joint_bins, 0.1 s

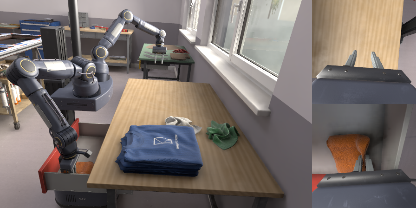R joints -61 -63 -130 97 -75 43 -31, 97 -569 689, 0 11 -99, -2 -99 -11, 9. L joints 23 32 -4 72 6 79 -119, 494 376 1016, -1 -42 -91, -100 2 0, 44. Torso joints 541. Base. Camera 425 -1348 1421, 4 91 -41, 100 -1 7

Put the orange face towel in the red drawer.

128 129 127 129 126 126 131 66 128 128 128 128 128 128 128 101 128 128 128 128
